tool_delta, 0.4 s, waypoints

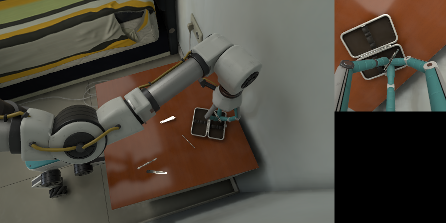R 120 673 254, 0 100 0, 90 1 44, 4, tips 0 -10 199, 6 5 198, -6 5 198. Base. Camera 702, -9 92 39, 100 10 0

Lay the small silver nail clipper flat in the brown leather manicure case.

R499498503500500500496t500507498i495496498m505496498
